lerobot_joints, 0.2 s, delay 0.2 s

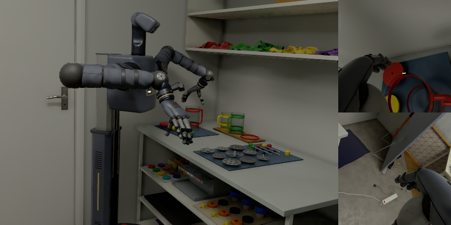R joints 69 101 -68 133 -120 73 -112, 399 -440 240, 0 0 -100, 87 -50 0, 96, tips 15 -12 123, 21 106 124, 4 106 125, -13 107 122, -28 104 102. L joints 28 112 -59 90 91 -94 148, 186 699 190, 0 0 -100, 97 -26 0, 96, tips 15 23 117, 21 -117 117, 4 -117 119, -12 -118 115, -28 -114 95. Torso joints 720. Base. Camera 725 -1649 565, -28 94 -19, 95 30 5
{"right_j1.pos": 68.9, "right_j2.pos": 101.1, "right_j3.pos": -67.8, "right_j4.pos": 133.3, "right_j5.pos": -120.1, "right_j6.pos": 72.8, "right_j7.pos": -111.5, "right_grip.pos": 100, "right_thumb_x.pos": 14.9, "right_thumb_y.pos": -12.0, "right_thumb_z.pos": 123.1, "right_index_x.pos": 21.1, "right_index_y.pos": 105.6, "right_index_z.pos": 124.2, "right_middle_x.pos": 4.0, "right_middle_y.pos": 106.3, "right_middle_z.pos": 125.3, "right_ring_x.pos": -12.5, "right_ring_y.pos": 106.7, "right_ring_z.pos": 121.6, "right_little_x.pos": -28.1, "right_little_y.pos": 104.4, "right_little_z.pos": 102.2, "left_j1.pos": 27.9, "left_j2.pos": 111.8, "left_j3.pos": -58.6, "left_j4.pos": 89.6, "left_j5.pos": 90.8, "left_j6.pos": -93.9, "left_j7.pos": 148.3, "left_grip.pos": 100, "left_thumb_x.pos": 15.2, "left_thumb_y.pos": 22.7, "left_thumb_z.pos": 116.7, "left_index_x.pos": 21.2, "left_index_y.pos": -116.7, "left_index_z.pos": 117.5, "left_middle_x.pos": 4.0, "left_middle_y.pos": -117.2, "left_middle_z.pos": 118.9, "left_ring_x.pos": -12.4, "left_ring_y.pos": -118.2, "left_ring_z.pos": 114.9, "left_little_x.pos": -28.3, "left_little_y.pos": -114.4, "left_little_z.pos": 94.9, "t1.pos": 719.7, "forward.pos": 0.0, "left.pos": 0.0, "turn_left.pos": 0.0}

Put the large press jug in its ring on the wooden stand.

{"right_j1.pos": 68.9, "right_j2.pos": 101.1, "right_j3.pos": -67.8, "right_j4.pos": 133.2, "right_j5.pos": -120.1, "right_j6.pos": 72.7, "right_j7.pos": -111.6, "right_grip.pos": 100, "right_thumb_x.pos": 14.9, "right_thumb_y.pos": -12.0, "right_thumb_z.pos": 123.1, "right_index_x.pos": 21.1, "right_index_y.pos": 105.6, "right_index_z.pos": 124.3, "right_middle_x.pos": 3.9, "right_middle_y.pos": 106.3, "right_middle_z.pos": 125.3, "right_ring_x.pos": -12.6, "right_ring_y.pos": 106.7, "right_ring_z.pos": 121.6, "right_little_x.pos": -28.2, "right_little_y.pos": 104.3, "right_little_z.pos": 102.2, "left_j1.pos": 26.6, "left_j2.pos": 108.1, "left_j3.pos": -61.1, "left_j4.pos": 87.7, "left_j5.pos": 89.8, "left_j6.pos": -90.6, "left_j7.pos": 149.5, "left_grip.pos": 100, "left_thumb_x.pos": 15.1, "left_thumb_y.pos": 22.9, "left_thumb_z.pos": 116.5, "left_index_x.pos": 21.3, "left_index_y.pos": -116.6, "left_index_z.pos": 117.0, "left_middle_x.pos": 4.1, "left_middle_y.pos": -116.8, "left_middle_z.pos": 119.0, "left_ring_x.pos": -12.3, "left_ring_y.pos": -117.4, "left_ring_z.pos": 115.5, "left_little_x.pos": -28.3, "left_little_y.pos": -114.5, "left_little_z.pos": 94.9, "t1.pos": 719.7, "forward.pos": 0.0, "left.pos": 0.0, "turn_left.pos": 0.0}
